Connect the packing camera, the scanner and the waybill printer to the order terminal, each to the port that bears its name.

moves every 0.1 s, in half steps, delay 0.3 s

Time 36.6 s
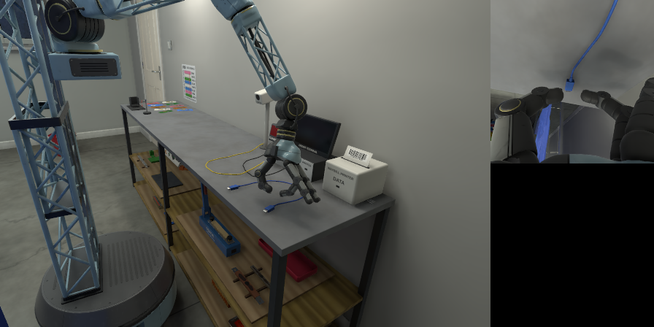C523 R525609446484593468580493441028t500473658i530625657m500525660r470625657e469452487

hold
R496510495
R493522489500502500500
R492530486499504502500
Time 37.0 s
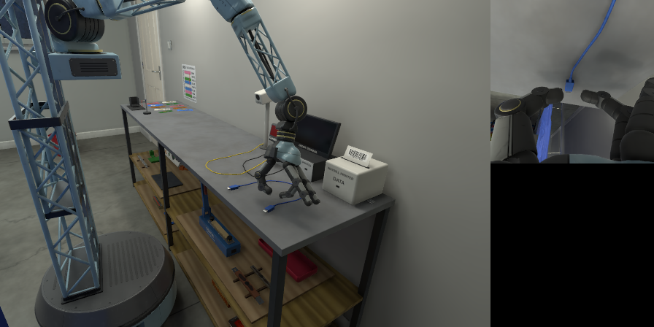C523 R525609445485593467580492440028t500473658i530625657m500525660r470625657e469452487

R495530488
R496528495500502500500
R498522496
R499518497
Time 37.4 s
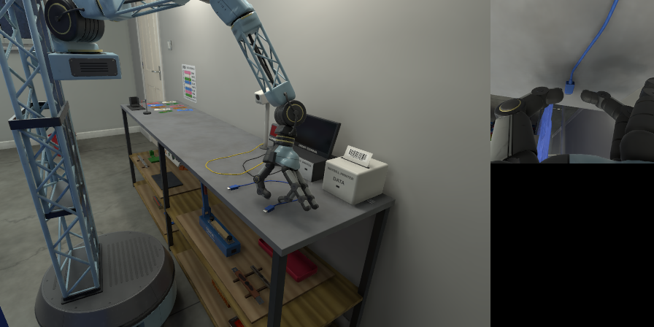C523 R524614443483593467579492439028t500473658i530625657m500525660r470625657e470457486

R498516499
R499510502
hold
hold
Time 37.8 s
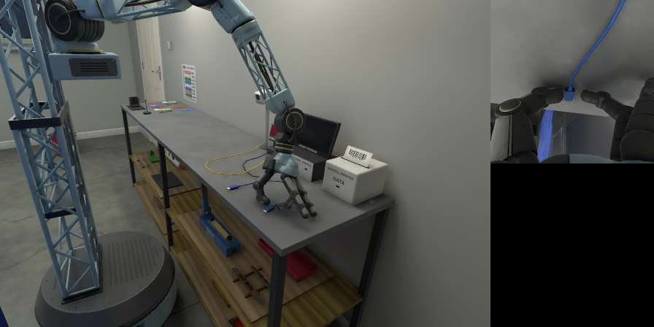C523 R523618443483593467579492439028t500473658i530625657m500525660r470625657e470461486

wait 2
Rt500502501m500496500
Rt500503501m500495500
Rm500495500
Rt500503501m500495500
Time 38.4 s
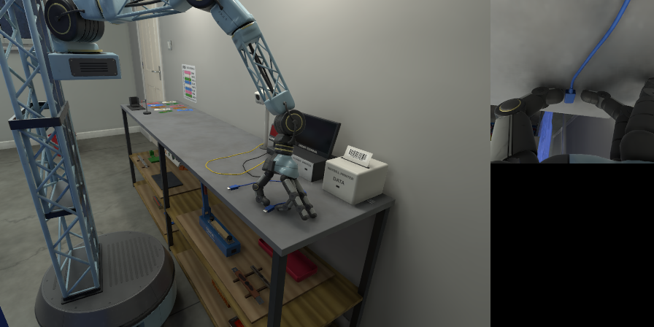C523 R523619443483593467579493439027t500474657i530625657m500524660r470625657e470461486

Rt500503501m500495500
Rt500503501m500495500
Rt500503501m500495500
Rt500499501m500499500
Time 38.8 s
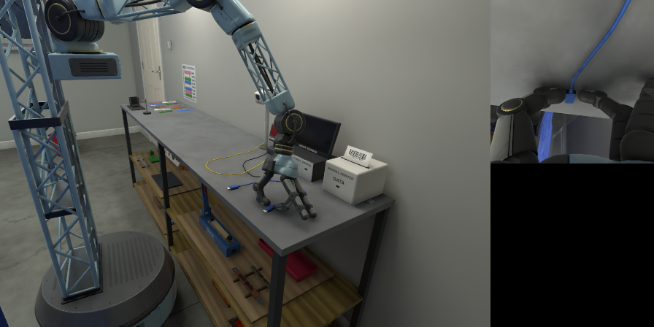C523 R523619443483593467579493439018t500477657i530625657m500518660r470625657e470461486

Rt500504498i500498502m500491495r500497503
Rt500509495i500494505m500483489r500494506
Rt500514492i500491508m500477485r500493506
Rt500513493i500492507m500479487r500492506
R500496500t500515493i500492506m500478488r500492506
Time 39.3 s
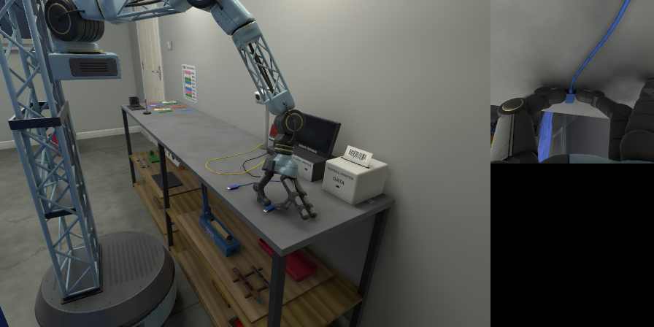C523 R523619443483593467579493439013t500478657i530624657m500514660r470624658e470461486

R502482501500496500500i500491507r500492506
R505468503499484502500i500491507r500492505
R513456505499468502500i500495503m500478486r500492505
R523452508500454500500t500511494i500497502m500482490r500492505e487448502
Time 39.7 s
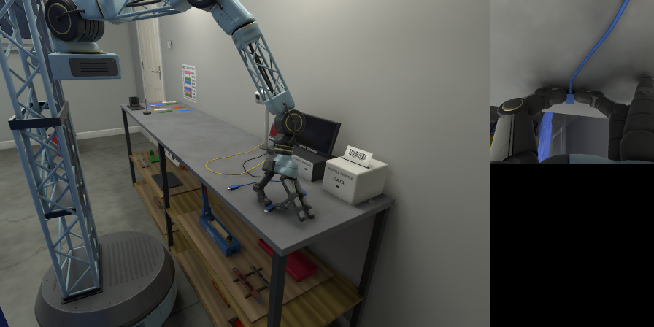C523 R524618443484593467579492439011t500479657i530616665m500513659r470614665e470459486

R527450509500444500500r500492505
R528456507500436500500t500513493i500496502m500480488r500492504
R532464509500434500500t500514492i500498501m500478486r500495502
R531474511500434500500r500497501
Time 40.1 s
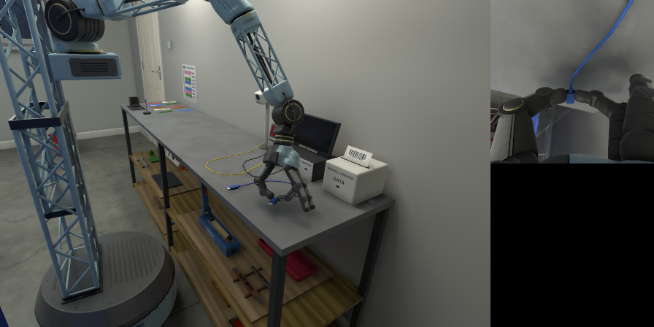C523 R527609444493593464592492462011t500479657i530608670m500513660r470605672e468449488

R532482509500434500500t500516492i500497502m500476486r500496502
R531490506500434500500
R531498506500434500500e484492459
R533502507500432500500t500516491i500499500m500476485
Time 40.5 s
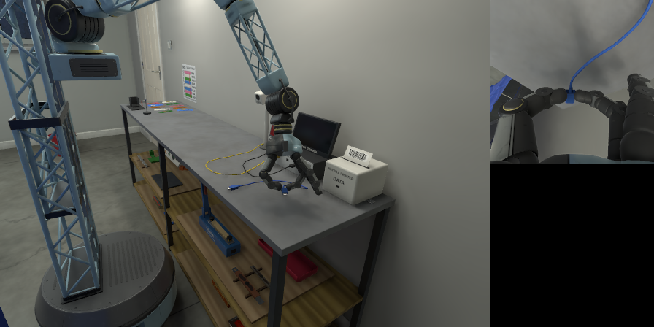C523 R534602446510593464599493510011t500479657i530606672m500513660r470598675e465441487

R531504506500432500500
R531504506501434498500
R531504506503438499500i500497501
R530504504503442499500
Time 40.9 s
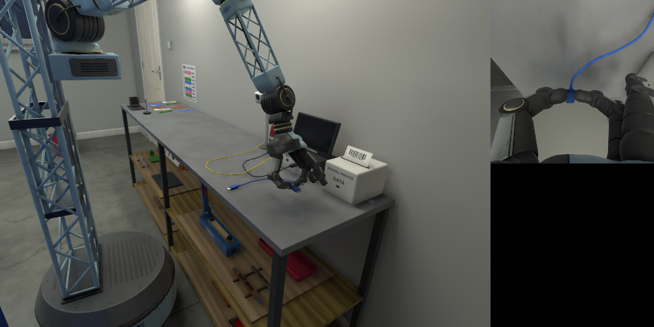C523 R541602447523593472586494551010t500480658i530602674m500514660r470595677e463441480

R527502502501446498500i500496502
R526502503501448498500i500496502
R526502503501450498500
R523504500501452498500e449578404
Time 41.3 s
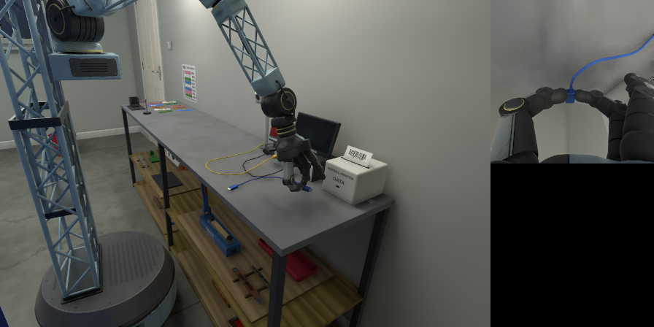C523 R547603449533593486553494584010t500480658i530600674m500514660r470595677e456446461

R524502502501452498500e452586415
R524502502501452498500
R526502503501452498500
R525504505501452498500
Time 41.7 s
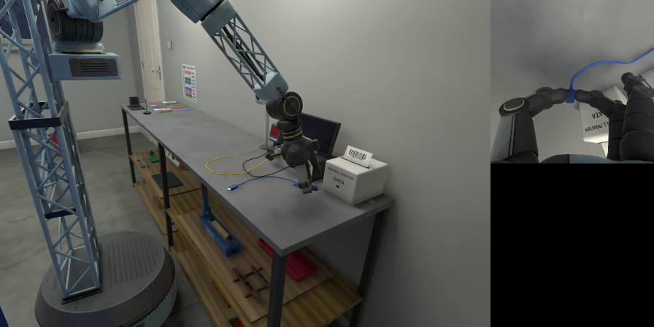C523 R554604450536593500515495599010t500480658i530596676m500514660r470595677e444463438

R527504506501452498500
R529506505500450500500
R532510509498450499500
R534514513499454497500
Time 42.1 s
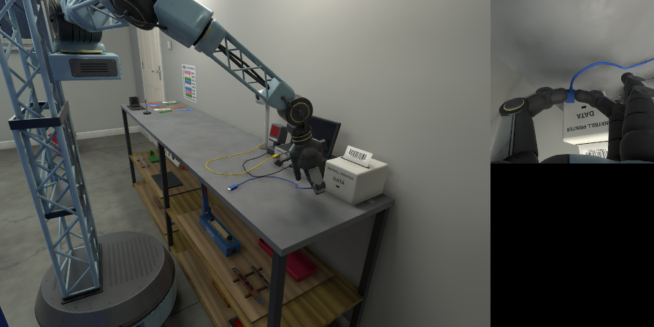C523 R559604452533593513479494598010t500480658i530596676m500514660r470595677e439479431

R531516513499466497500
R527518513500482500500
R518514513
R506506506498498499500t500514492i500498501m500479488r500499500
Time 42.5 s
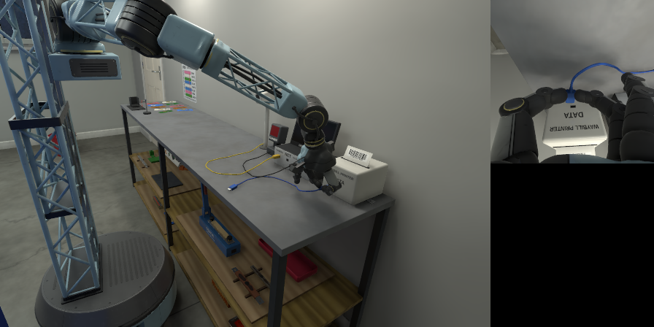C523 R566606454527593523447494585010t500480658i530596676m500514660r470595677e443494435

Rt500511494i500496501m500484491r500497501
Rt500508495m500488494
R500500500r500499500
Ri500503499r500504498
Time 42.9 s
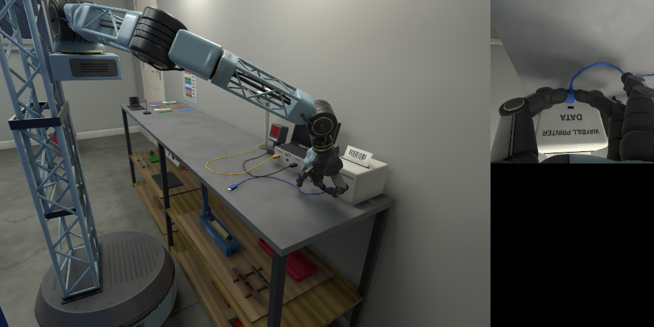C523 R569609456526593525442494582010t500480658i530596676m500514660r470594677e445497439

Rt500508496i500515493r500515493
Rr500515493
Ri500514492r500514492
Ri500514491r500514491
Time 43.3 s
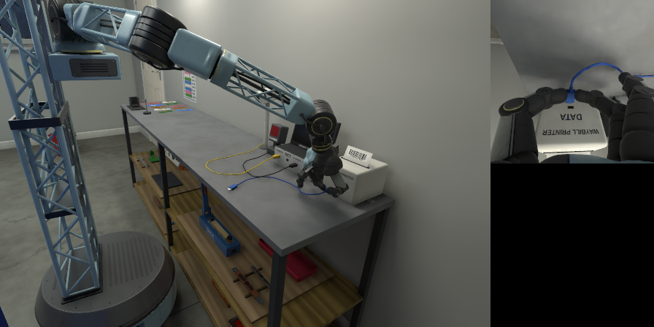C523 R569609455526593524442495582011t500480658i530594677m500514661r470594676e445497438

Ri500513491r500513490
Ri500513490r500513490
Ri500511490r500505495
Ri500508493r500505496
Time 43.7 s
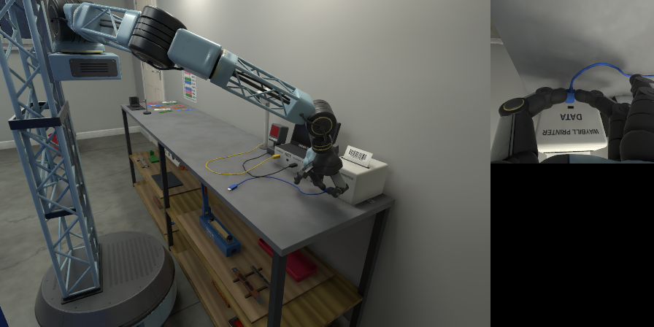C523 R569609455526593524442495582011t500479658i530613666m500514661r470614666e445497438

hold
hold
R507500508502500501500
R513502517503500502500
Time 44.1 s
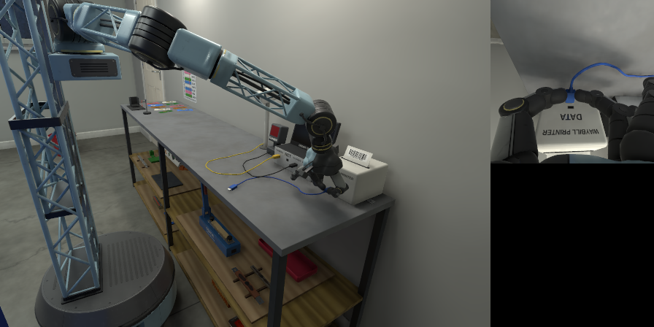C523 R569609455526593524442495582011t500479658i530625656m500514661r470619662e445497438

R517504519503500502500
R516502516
R512498511
R510498506500502500500
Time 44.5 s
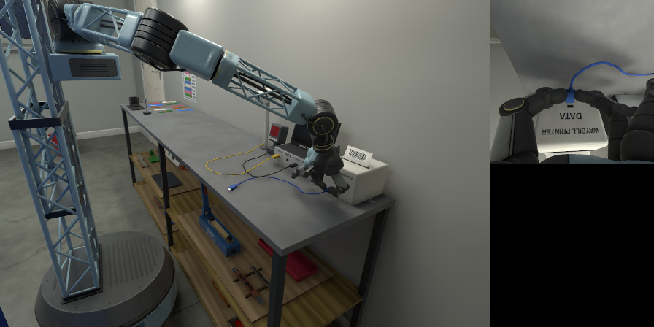C523 R570609458525593526443493582011t500479658i530626655m500514661r470622660e448499442

R509500505
R508500507
R506500506
R509498505
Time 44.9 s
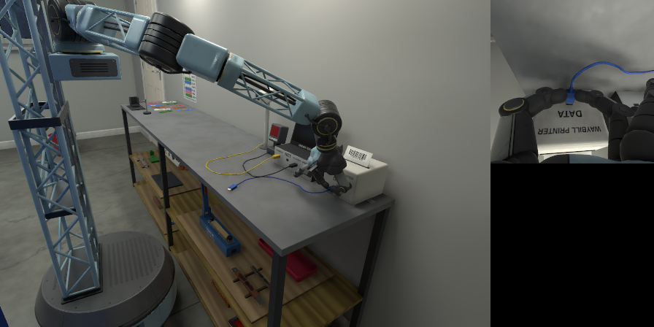C523 R573609459525593526443492582011t500479658i530626655m500514661r470622659e450500444

R508500507
R509500508
R511502509
R511502509
